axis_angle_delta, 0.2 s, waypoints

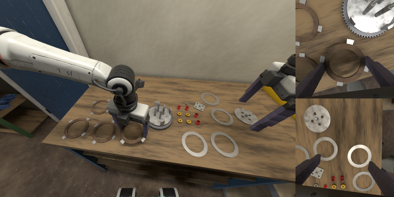R 373 -382 155, 0 0 -100, -94 35 0, 128. L 352 65 53, 0 1 -100, -31 -95 -1, 107. Base. Head 0 46. Camera 151 0 456, 70 0 -72, 0 -100 0

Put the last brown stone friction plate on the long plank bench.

right position: 0.0 0.0 0.0
left position: -0.1 0.0 -3.1; rotation: -0.37 -0.91 -0.20 0.1; gripper: 9.7
head: 0.0 -0.1
